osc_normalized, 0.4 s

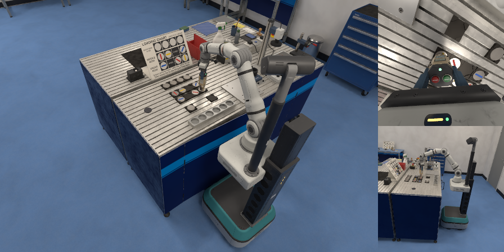R 676 -70 1040, 0 0 -100, -57 82 0, 54. Base. Camera -477 921 2071, 55 -42 -72, -58 -82 3

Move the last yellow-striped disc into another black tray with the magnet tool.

[-0.001, -0.005, -0.021, -0.005, 0.002, 0.000, -0.27, 0.000, 0.000, 0.000]
